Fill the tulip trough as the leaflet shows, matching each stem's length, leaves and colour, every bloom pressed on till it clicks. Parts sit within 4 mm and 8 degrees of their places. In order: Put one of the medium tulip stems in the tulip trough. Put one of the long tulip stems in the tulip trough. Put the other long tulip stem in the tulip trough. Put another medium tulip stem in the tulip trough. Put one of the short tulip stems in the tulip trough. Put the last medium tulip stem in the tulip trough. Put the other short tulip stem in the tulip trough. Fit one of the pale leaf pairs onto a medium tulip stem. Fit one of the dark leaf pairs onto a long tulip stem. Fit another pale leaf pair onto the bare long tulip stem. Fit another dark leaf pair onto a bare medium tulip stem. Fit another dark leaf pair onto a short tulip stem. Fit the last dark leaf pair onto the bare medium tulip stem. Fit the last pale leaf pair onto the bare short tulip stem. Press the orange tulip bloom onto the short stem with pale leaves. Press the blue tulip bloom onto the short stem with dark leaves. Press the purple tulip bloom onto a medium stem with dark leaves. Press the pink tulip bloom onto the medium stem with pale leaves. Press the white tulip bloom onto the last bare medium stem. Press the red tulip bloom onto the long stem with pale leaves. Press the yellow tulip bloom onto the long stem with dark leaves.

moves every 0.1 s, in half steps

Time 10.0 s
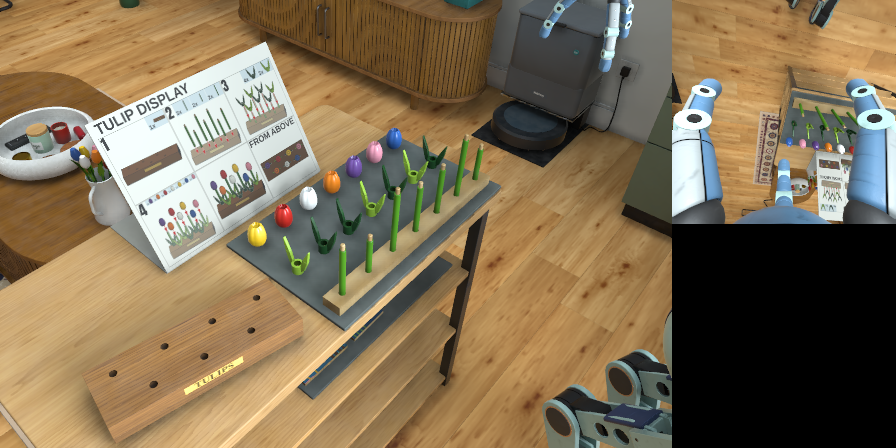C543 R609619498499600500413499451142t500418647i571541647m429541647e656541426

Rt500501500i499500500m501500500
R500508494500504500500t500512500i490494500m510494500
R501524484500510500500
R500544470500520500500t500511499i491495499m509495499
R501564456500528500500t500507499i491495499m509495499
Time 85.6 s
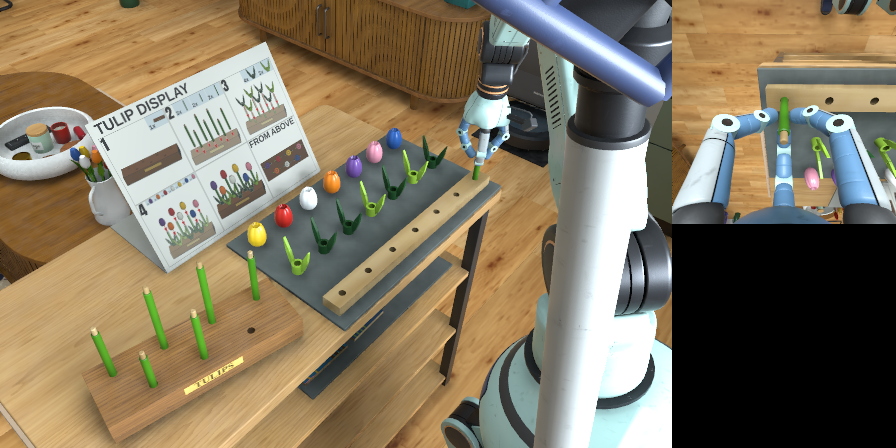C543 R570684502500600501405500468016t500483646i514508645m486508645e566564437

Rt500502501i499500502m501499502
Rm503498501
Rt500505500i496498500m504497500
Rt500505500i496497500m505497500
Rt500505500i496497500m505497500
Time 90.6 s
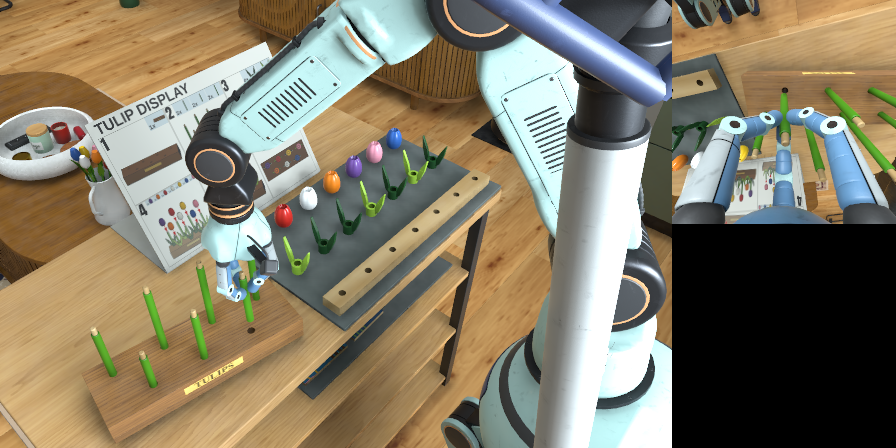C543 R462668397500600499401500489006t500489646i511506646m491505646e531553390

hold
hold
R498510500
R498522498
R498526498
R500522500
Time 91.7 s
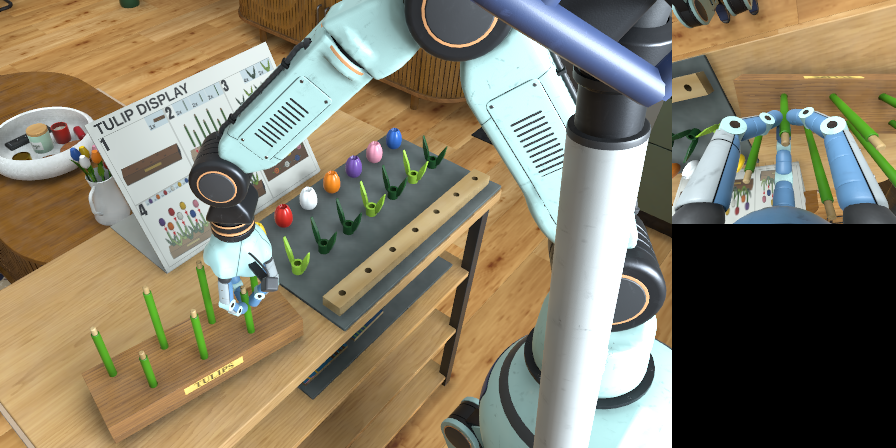C543 R462676397500600499401500490006t500489646i511506646m491505646e526556391

hold
hold
hold
R502512500502500502500
R502524500502500504500
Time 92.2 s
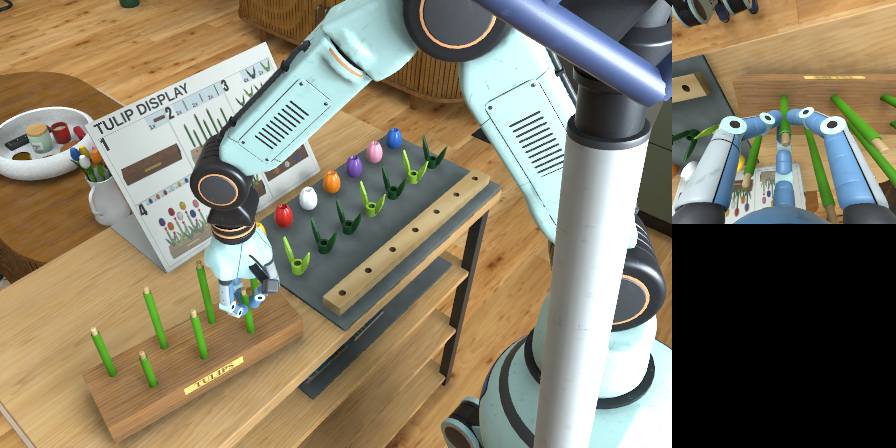C543 R462677397500600500401500490006t500490645i511506646m491505646e526556391

R502526498
R502522500500500502500t500510495i485492491m515493491
R502512500t500503498i495497497m505497497
Rt500499500i501500500m499500500
Rt500497500i503502500m497502500
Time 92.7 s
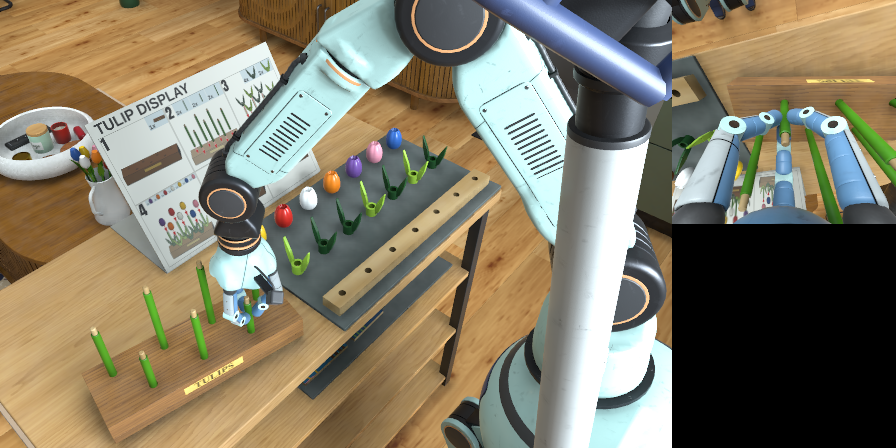C543 R462682397498600500401498490008t500488646i512506646m490505646e524557391

Rt500495500i504503500m496503500
Ri503502500
Rm496502500
Rt500498500
Rm498501500
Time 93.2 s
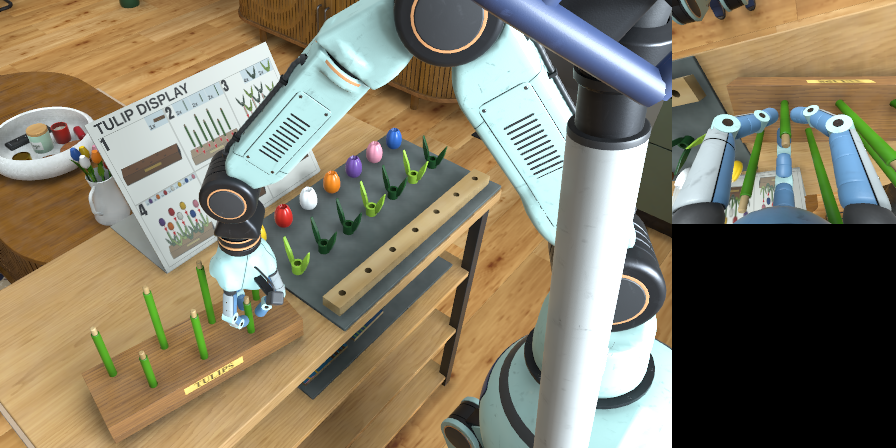C543 R462682397498600500401498490018t500483646i515509646m485508646e524557391

Rt500498501
hold
hold
R500480500t500498500i502501500m498501500
R500458500
R500434504
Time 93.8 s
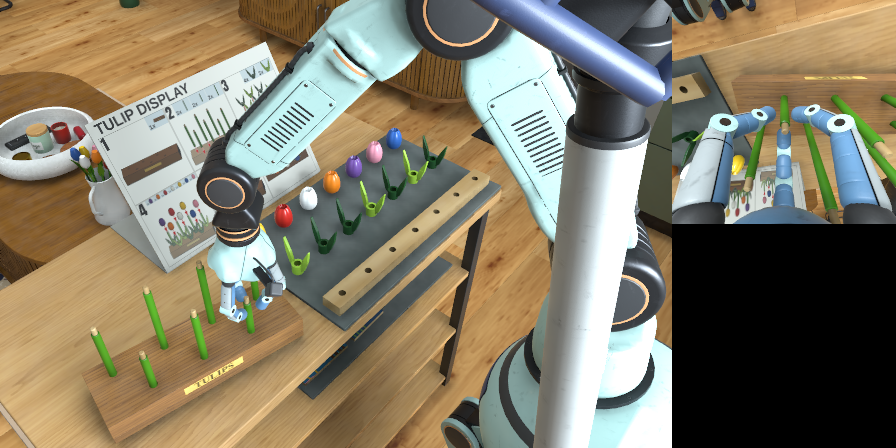C543 R462676397498600500401498490023t500480646i517509646m483510646e527556390

R501418514502498500500
R508424539504496502500
R516442563506492504500
R520466587508488505500
R521486602510486505500
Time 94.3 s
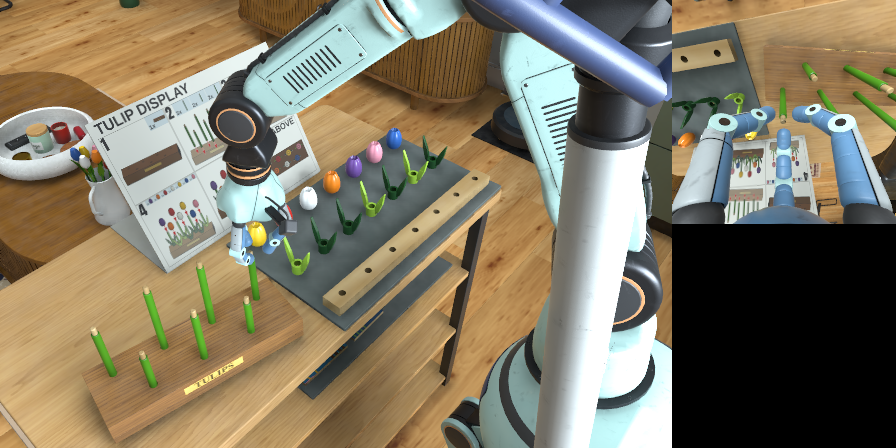C543 R465660410495600504401495483024t500480646i517510646m483510646e539549392

R523496608510486507500
R525500608512486507500
R523510604512486507500
R522526596510488507500
R517552571508492505500
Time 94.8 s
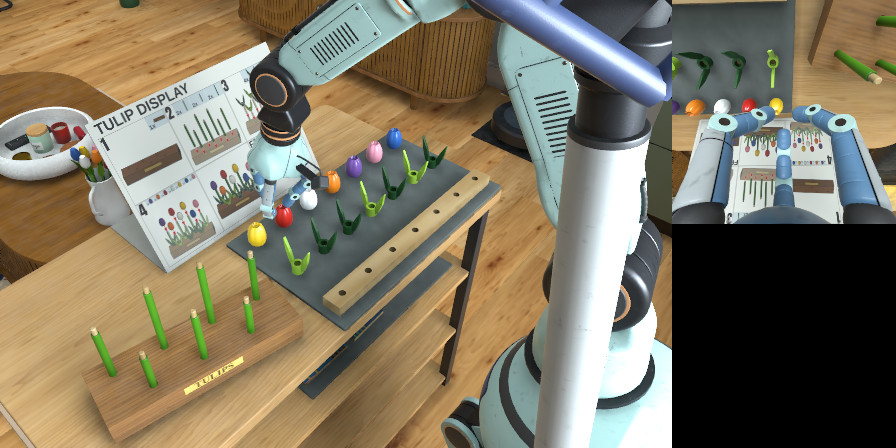C543 R471663441486598511405490470024t500480646i517510646m483510646e541550398

R511576545506494502500
R505584520
R500578506
R500554500
R502530498
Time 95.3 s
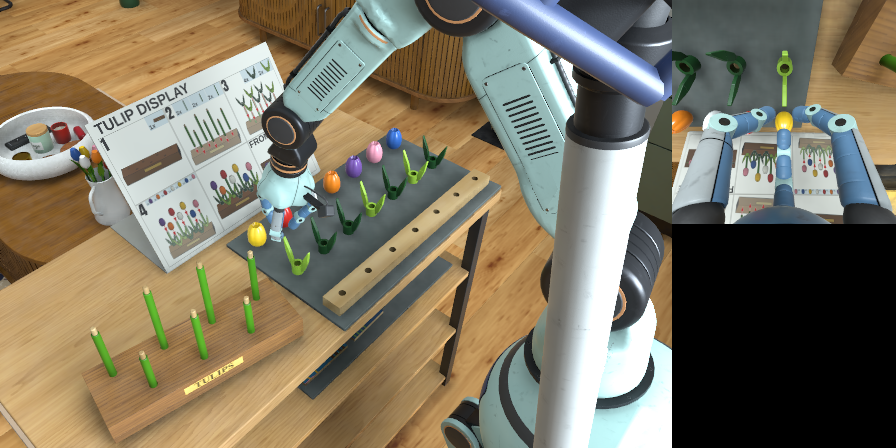C543 R472682445486598513406491467024t500480646i517510646m483510646e532557406

R502512498
R500504500
hold
hold
hold
R500514498
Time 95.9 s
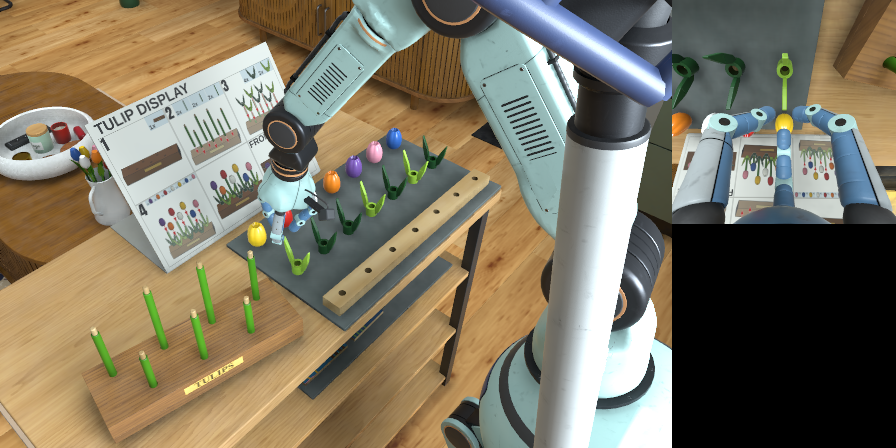C543 R472683445486598513406491468024t500480646i517510646m483510646e532557406

R502530496498502500500
R504538494t500504498i496498498m505498498
R504538496t500504500i497498500m504498500
R504530496t500502499i497499499m503499499
R504520496t500503499i496498498m504498498
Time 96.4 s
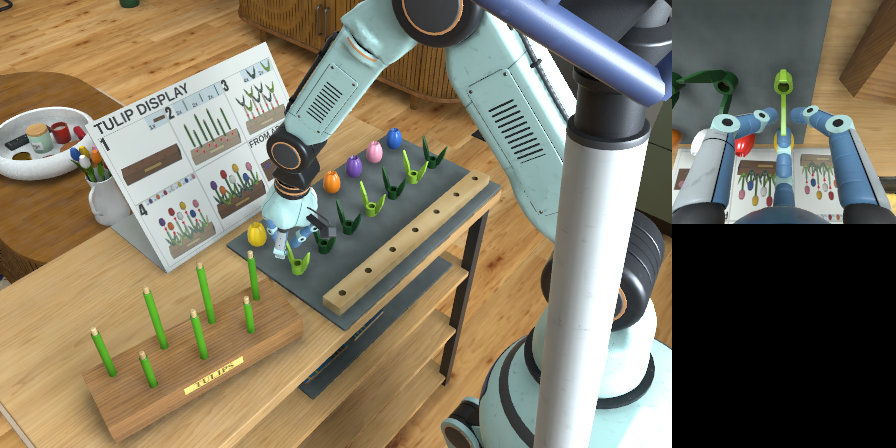C543 R473692444486598512406491468017t500483646i514508645m486508646e528561409

R502510498t500499500i500500501m500500501
Rt500503500i497498499m503498499
Ri497498499m503498499
Rt500499500i500500501m500499500
Rt500502499i497498499m503498499
Rt500502501i500500502m500500502
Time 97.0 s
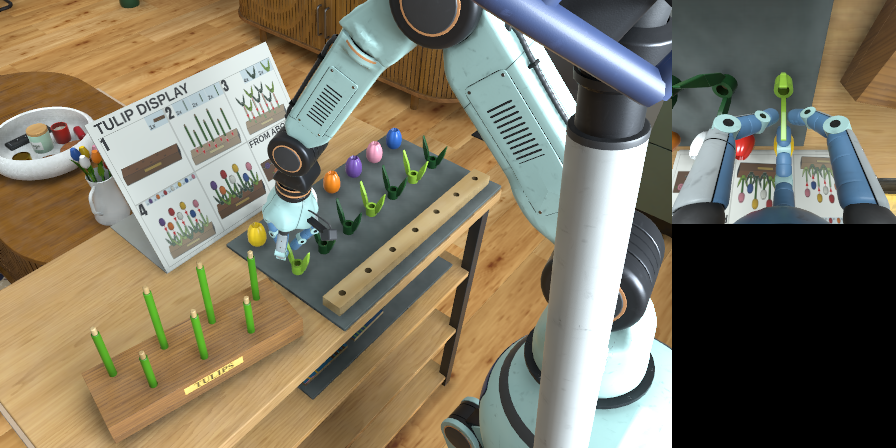C543 R473693443486598512406490469012t500484645i512507645m489506645e527562409

Rt500502502i498499502m501500502
Rt500502502i499499502m501500502
Rt500504501i497498501m503498501
Rt500506500i495497500m504497500
Rt500504500i497498500m505497500
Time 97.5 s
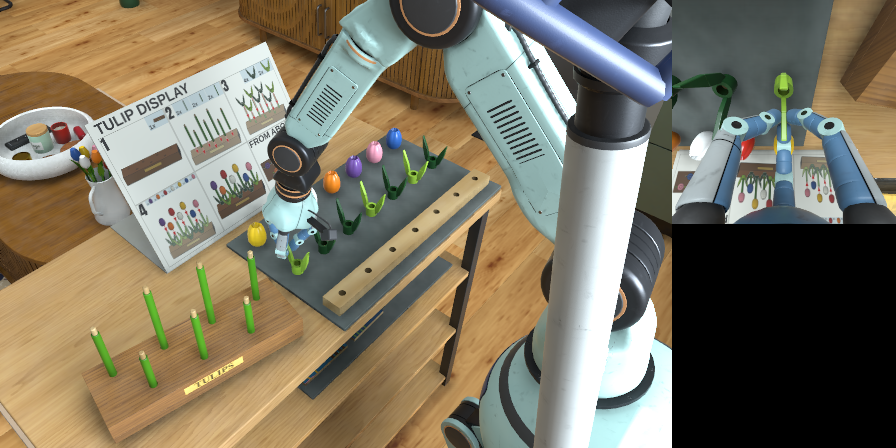C543 R473693443486598512406490469005t500489648i509506648m491505647e527562409

Rt500500499i499499499m505497500
Rt500505497i494496496m504498497
Rt500506497i493495496m504498497
hold
Ri494495497
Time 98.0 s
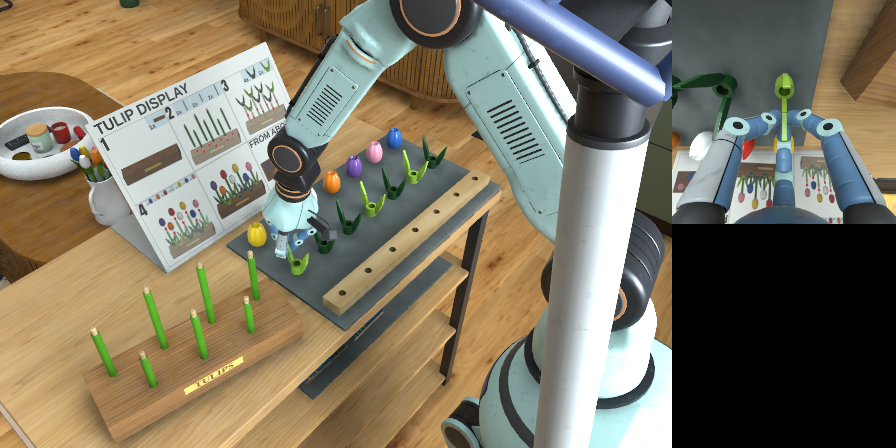C543 R473693443486598512406490469002t500490647i508506647m493504647e527562409

hold
Ri495494497
R500498500
R500490500
R500476500
R500460498
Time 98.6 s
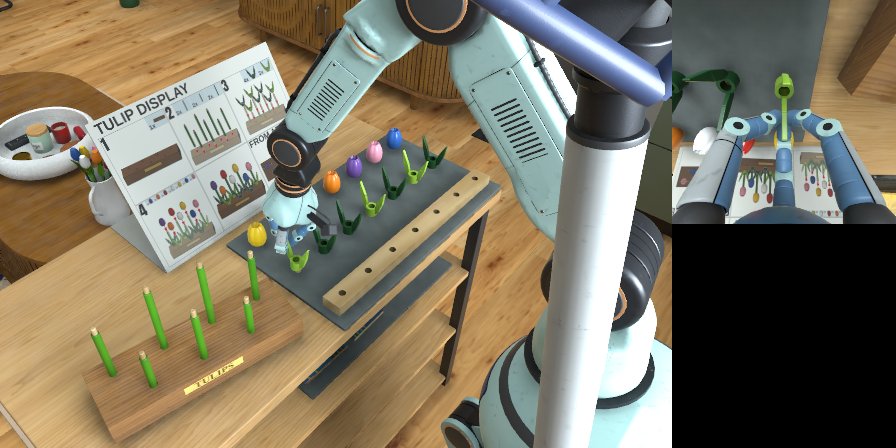C543 R473689443486598512406490469002t500490647i508506648m493504647e528561408

R498446494500498500500
R493434484500486500500
R490430473500474500500
R490442469500468498500
R490454469498466498500i494493496
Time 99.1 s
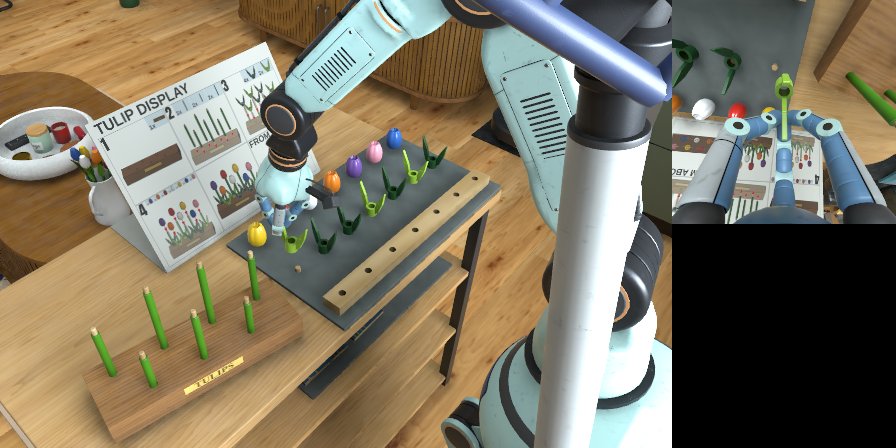C543 R471672437484598510414491450002t500490647i508506648m493504647e537553401

R488462469498464498500i495493496
R488468467498464498500i495494496
R488472467500466498500
R488472467500466498500
R488472469498464498500
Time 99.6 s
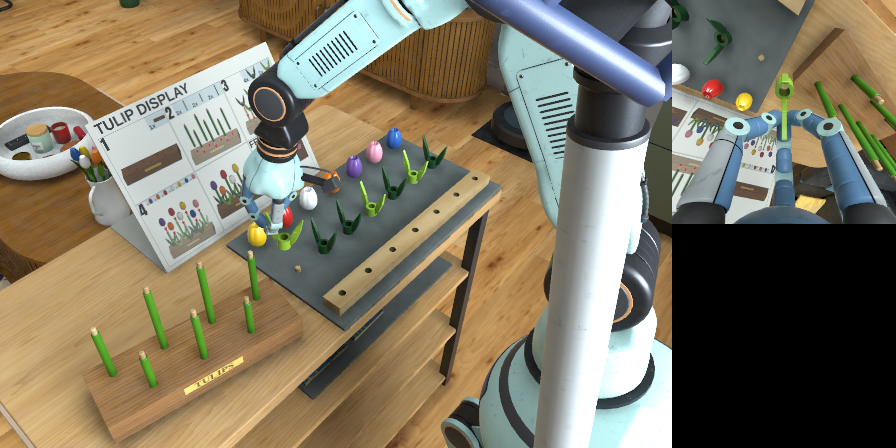C543 R468664428484599504435492425002t500490647i508506647m494504646e541549397

R488474469498464498500
R488474467498464498500
R488474467500464498500
R488472469500464500500
R490474469500466498500
